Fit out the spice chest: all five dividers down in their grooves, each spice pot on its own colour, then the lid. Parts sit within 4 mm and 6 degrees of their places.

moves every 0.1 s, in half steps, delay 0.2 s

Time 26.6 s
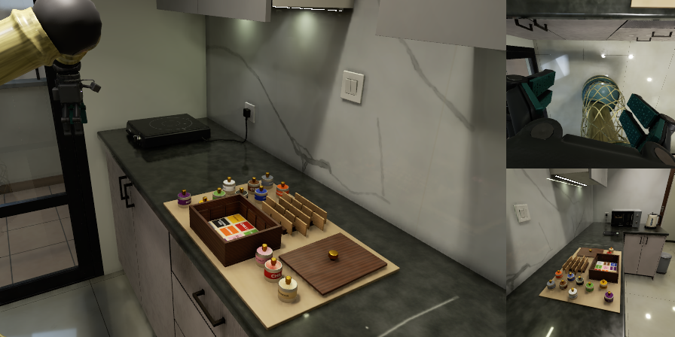C523 R365597550500600499527500404112e416510446

hold
B504500500
B514500500
B526500500
B538500500
B548500500
B554500501
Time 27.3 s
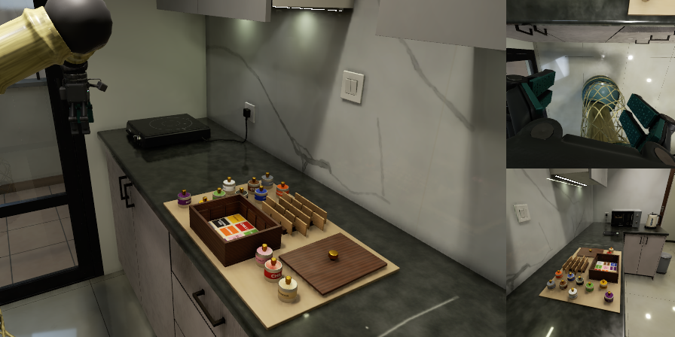C523 R372597552500600499527500404112e422510447

B557500501
B556500500
B552500500
B545500501
B535500501
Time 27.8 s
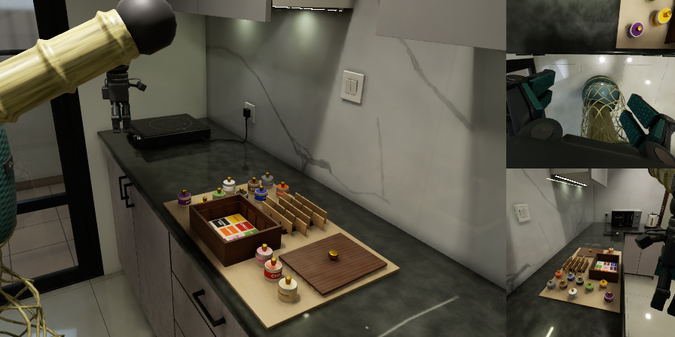C523 R400597561499600499527500404112e449510455

B522500500
hold
hold
R498498496500502500460
R523504491500508500460
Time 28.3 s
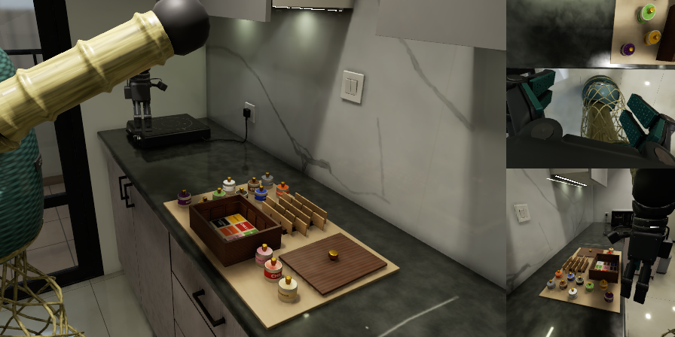C523 R413598564499600499527500404112e464511460

R554512483500516500460
R579514470500524500460
R594516462500530500460
R602518461500532500460
R605520461500532500484
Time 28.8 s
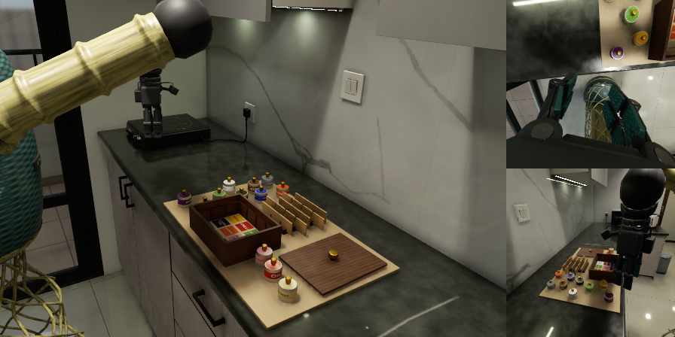C523 R422599560499600499516499401057e467511453

R605518461501534498500
R603518460500534497500
R600518460498532499500
R602518461500532500500
R604520462501532498500
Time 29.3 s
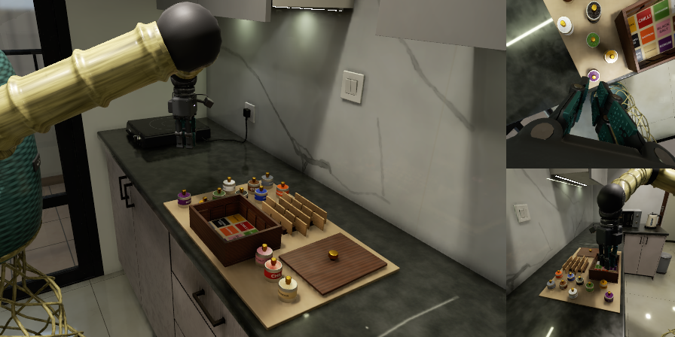C523 R453605548499600500482500402017e473515435

R604520462500532497500
R602518461498534499500
R602518461498534499500
R603518460501532498500
R602518461501532498500
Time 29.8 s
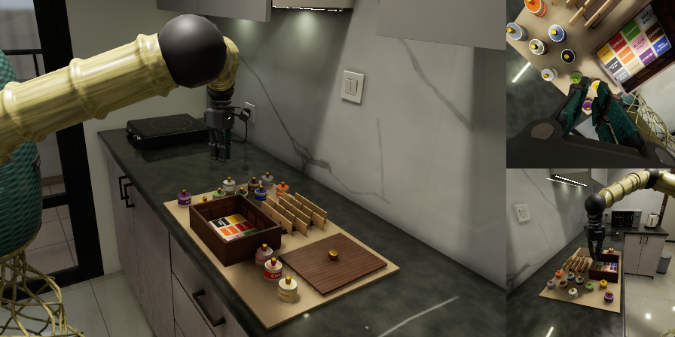C523 R481610537499600500453499412017e476519423

R602518461498532499500
R601520463498532499500
R601522463501534498500
R602524461501534498500
R595532463500530497500
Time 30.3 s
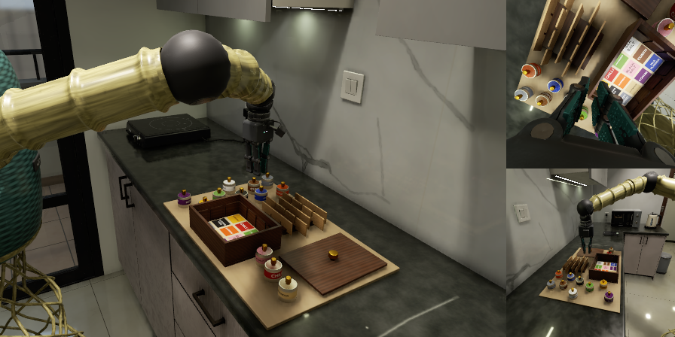C523 R508616526499600500428499430017e478524415

R581538470500526497500
R553534482500516497500
R523528491
R506516500
R500504503500500500500
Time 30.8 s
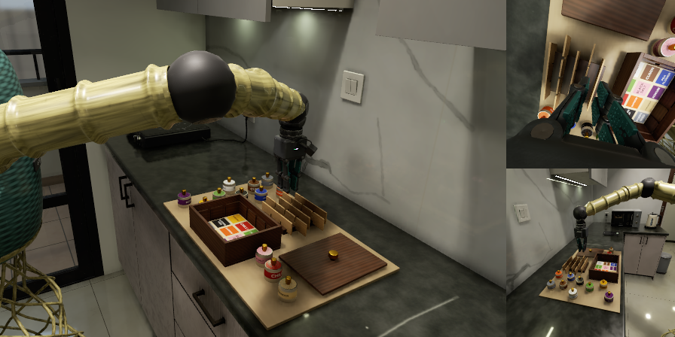C523 R529625518500600500415500448017e480532413

hold
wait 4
R499498502
hold
hold
hold
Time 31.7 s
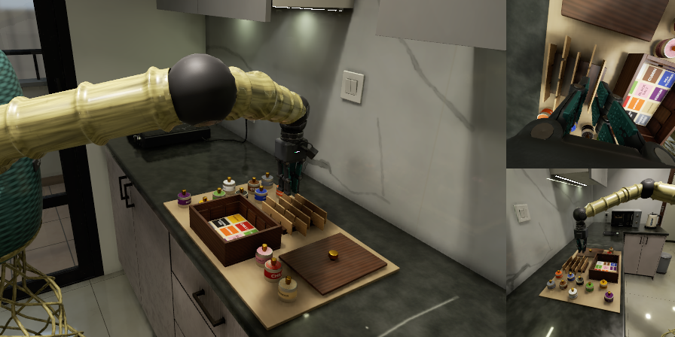C523 R529626518500600500415500448017e480533413

R499516507
R498536517
R496558526
R497572531
R498574524501498498500
R498568511
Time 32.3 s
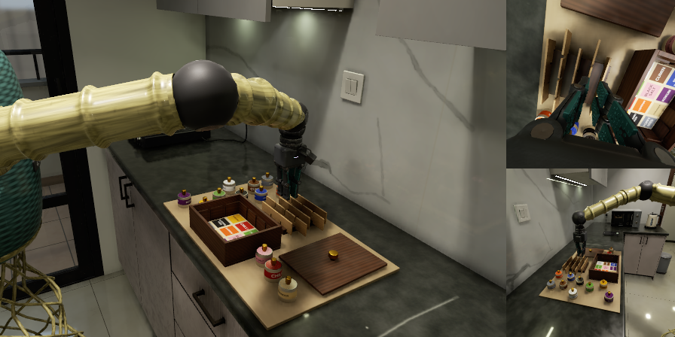C523 R529633521500600500415500448017e481537417

R500548503
R500528500
R499510502
hold
hold
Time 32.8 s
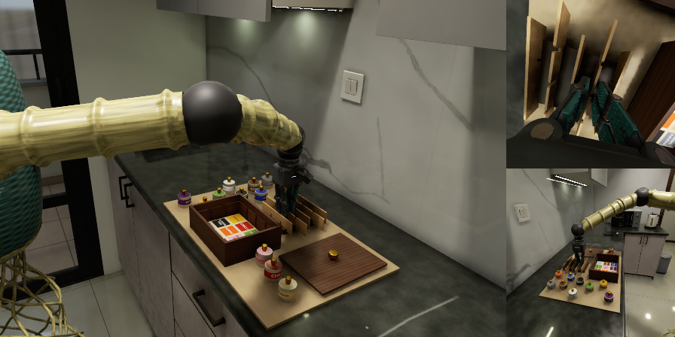C523 R529648524500600500415500447017e483546422

R500498500500500500484
hold
hold
hold
R500496500
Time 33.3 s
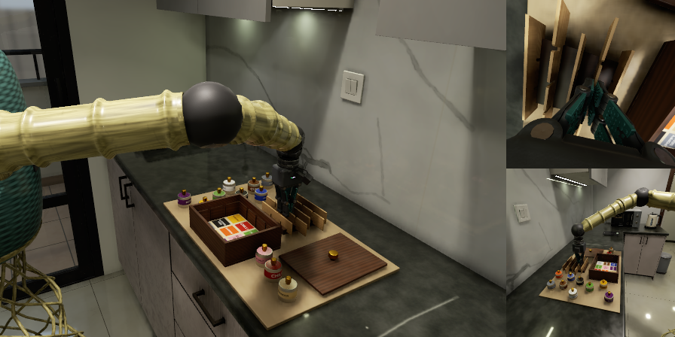C523 R529648524500600500415500447003e483546422

R500476500
R498452499
R494422498
R487406494
R464418477
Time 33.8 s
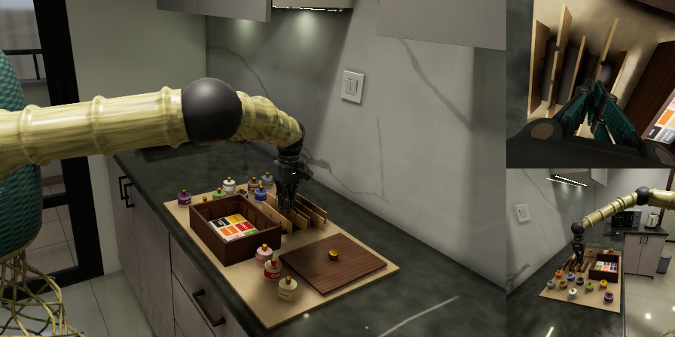C523 R529645524500600500415500447003e482543421

R439444461502500501500
R422472449503500503500
R413492444
R409502443502500504500e485470432
R409502446e484474433
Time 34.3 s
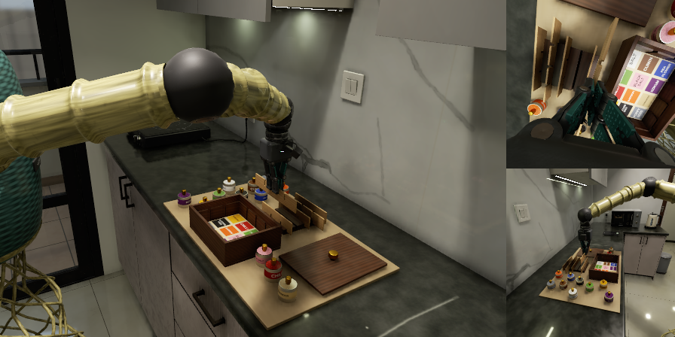C523 R517626517501600502415502447003e479530408

R409500443502500504500
R413502444
R427506453
R442510466500500503500
R464514480
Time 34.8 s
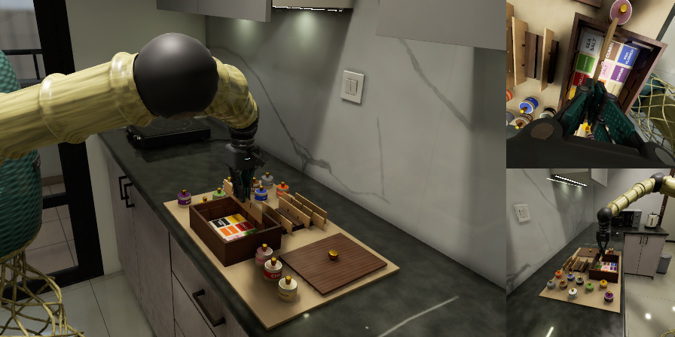C523 R493626502499600504415501448003e475523390

R484514488
hold
R497502500
hold
hold
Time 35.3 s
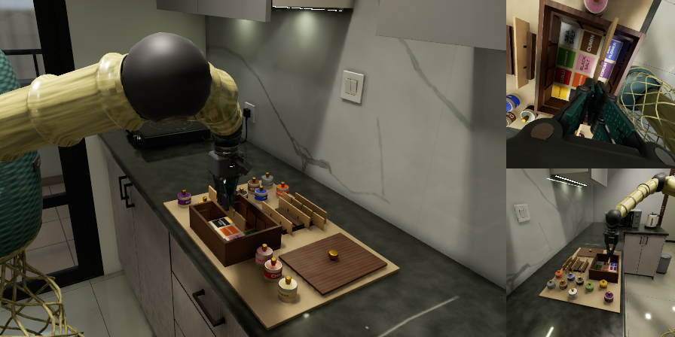C523 R484628497498600504415500448003e473523384

R500506500
R500512500499500502500
R501512498
R503510497
R501512498
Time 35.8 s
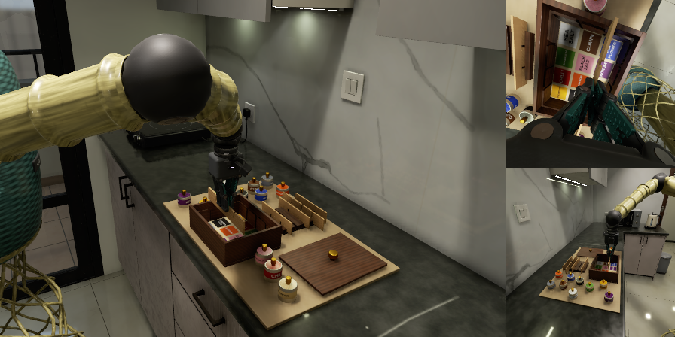C523 R484630497498600504415500448003e474524385

R500516500
R499520502498500499500
R497524503495500496500
R497532503494500495500
R497538503494500498500
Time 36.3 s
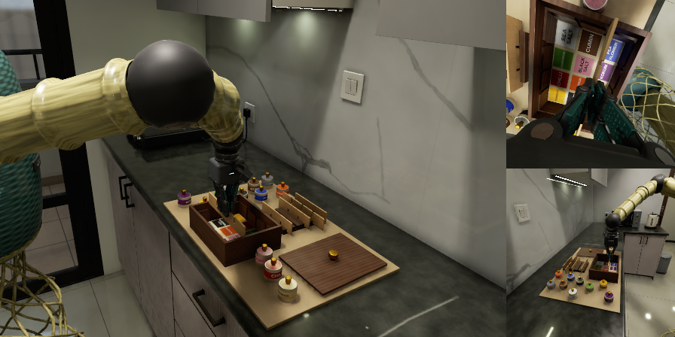C523 R484633496497600503415500448003e474526386

R499544502
R500544500500500500500
R500536500
R499522502
hold
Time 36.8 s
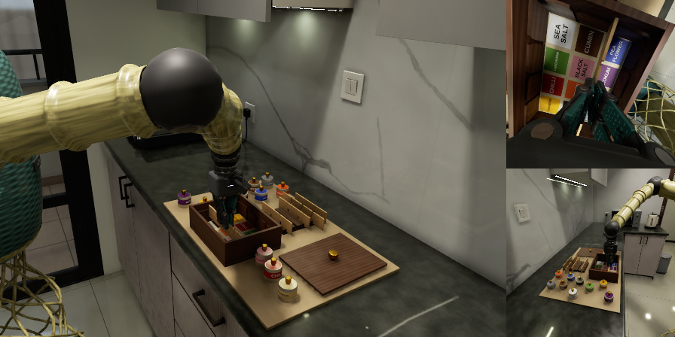C523 R484644497499600499415499447003e477529391

R499502502
hold
hold
R500500500500500500510
hold
hold
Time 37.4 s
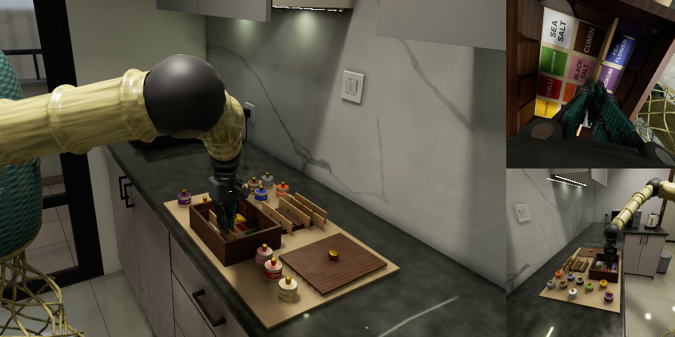C523 R484647497500600500415499447003e477531392

hold
R499496502
R497476500
R502454501
R515438510
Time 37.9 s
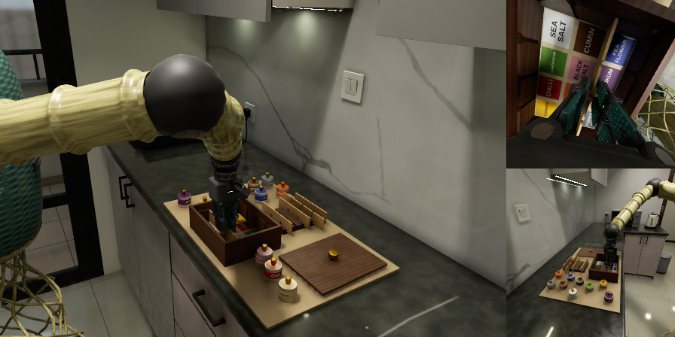C523 R484647497500600500415499447016e477531392

R534434522
R557454538
R578478551
R585496555
R585500555
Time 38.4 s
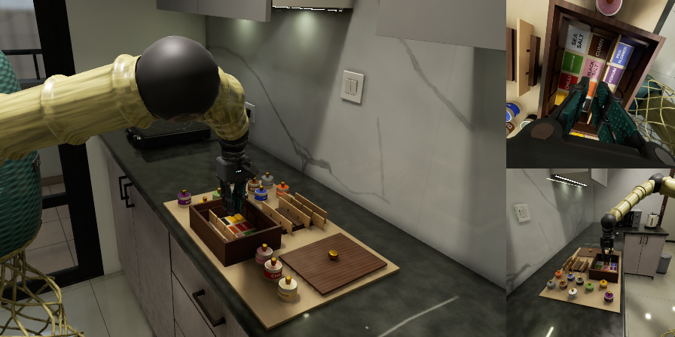C523 R491633501500600500415500447016e476525393

R585500555
R585500555
R587502556
R587500556
R585500555501500496500
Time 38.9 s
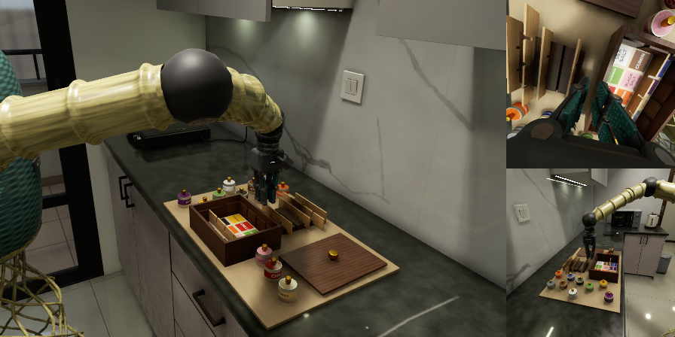C523 R514633515499600499415499447016e480531409

R583504553
R576514550
R564524542
R540528527
R516524512
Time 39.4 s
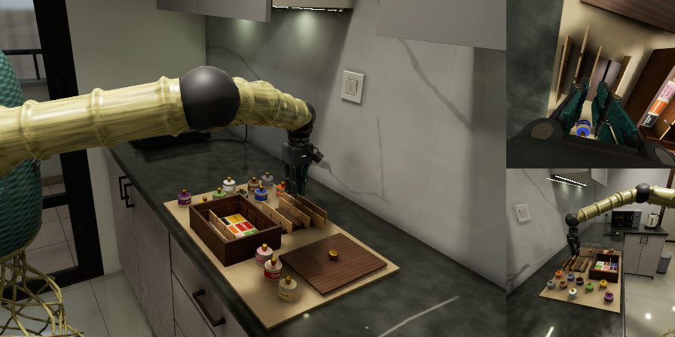C523 R537634530499600500415499447016e482541429

R504514501
hold
hold
hold
R499518502
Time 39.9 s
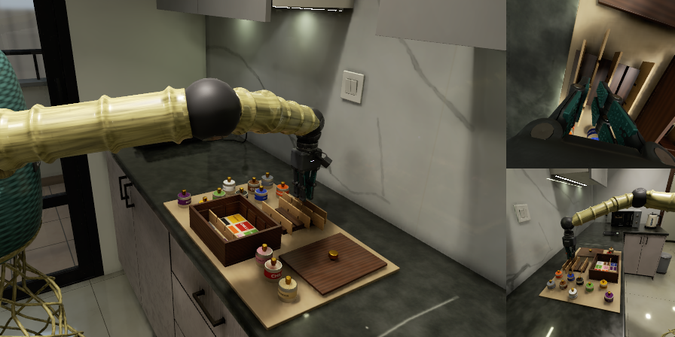C523 R543638533500600500415500447016e482547435

R499534502
R499542502
R502536501
R500526500
R500514500
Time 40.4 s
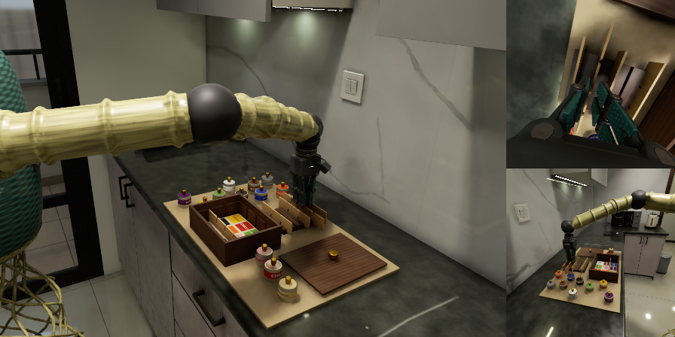C523 R543644533500600500415500447016e482550436

hold
hold
R500500500502500501484
hold
R500500500500500500500
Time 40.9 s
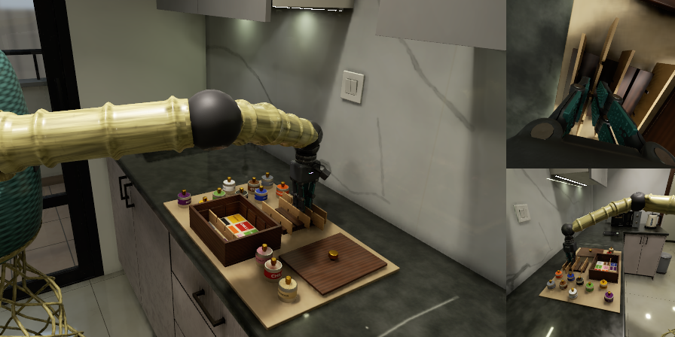C523 R543648533501600500415500447016e482552436

hold
R499494502
R499474502
R498446499
R495416496
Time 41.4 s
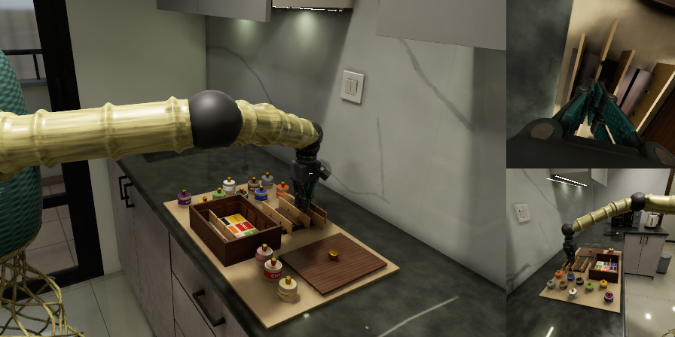C523 R543648533500600500415500447003e482552436

R484404491
R458420475
R433448458500500503500
R417474447502500504500
R409492440502500504500
